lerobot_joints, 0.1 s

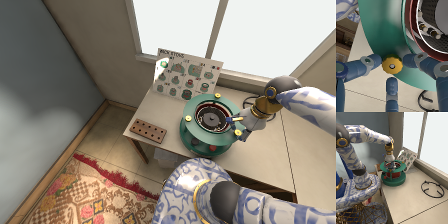R joints 103 37 119 130 -35 72 38, 351 -40 1018, 0 -2 -100, 100 -9 0, 34, tips 0 -25 146, 22 13 146, -22 12 146. Torso joints 499. Base. Camera 35 174 1514, 53 18 -83, 32 -95 -1
{"j1.pos": 103.0, "j2.pos": 36.8, "j3.pos": 118.9, "j4.pos": 130.1, "j5.pos": -34.8, "j6.pos": 72.5, "j7.pos": 37.9, "grip.pos": 24, "thumb_x.pos": 0.0, "thumb_y.pos": -25.1, "thumb_z.pos": 146.5, "index_x.pos": 21.8, "index_y.pos": 12.7, "index_z.pos": 146.4, "middle_x.pos": -21.7, "middle_y.pos": 12.4, "middle_z.pos": 146.3, "t1.pos": 499.1, "forward.pos": 0.0, "left.pos": 0.0, "turn_left.pos": 0.0}

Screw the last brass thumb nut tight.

{"j1.pos": 96.8, "j2.pos": 43.8, "j3.pos": 118.1, "j4.pos": 130.0, "j5.pos": -40.0, "j6.pos": 77.5, "j7.pos": 16.7, "grip.pos": 24, "thumb_x.pos": 0.0, "thumb_y.pos": -25.1, "thumb_z.pos": 146.4, "index_x.pos": 22.0, "index_y.pos": 12.7, "index_z.pos": 146.4, "middle_x.pos": -21.7, "middle_y.pos": 13.0, "middle_z.pos": 146.0, "t1.pos": 499.1, "forward.pos": 0.0, "left.pos": -0.1, "turn_left.pos": 0.0}
